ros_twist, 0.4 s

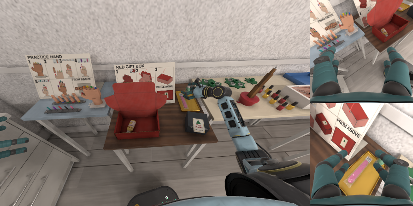R 602 -371 146, 81 29 -51, 47 -83 28, 62, tips 19 -39 131, 19 39 131, -19 39 131, -19 -39 131. L 399 384 280, 62 -49 -61, -70 -70 -14, 112, tips 19 66 131, 19 -66 131, -19 -66 131, -19 66 131. Base. Head -15 46. Camera 130 -20 585, 67 -18 -72, -26 -97 0

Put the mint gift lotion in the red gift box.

right_twist: {linear: {x: 0.074, y: -0.120, z: -0.080}, angular: {x: 0.45, y: -0.10, z: -0.55}}
right_gripper: {position: 0.062}
right_thumb: {thumb_x: 0.000, thumb_y: 0.000, thumb_z: 0.000}
right_index: {index_x: 0.000, index_y: 0.000, index_z: 0.000}
right_middle: {middle_x: 0.000, middle_y: 0.000, middle_z: 0.000}
right_ring: {ring_x: 0.000, ring_y: 0.000, ring_z: 0.000}
left_twist: {linear: {x: 0.000, y: 0.000, z: 0.000}, angular: {x: 0.00, y: 0.00, z: 0.00}}
left_gripper: {position: 0.112}
left_thumb: {thumb_x: 0.000, thumb_y: 0.000, thumb_z: 0.000}
left_index: {index_x: 0.000, index_y: 0.000, index_z: 0.000}
left_middle: {middle_x: 0.000, middle_y: 0.000, middle_z: 0.000}
left_ring: {ring_x: 0.000, ring_y: 0.000, ring_z: 0.000}
cmd_vel: {linear: {x: 0.000, y: 0.000}, angular: {z: 0.000}}
head: {pan: 0.00, tilt: 0.00}
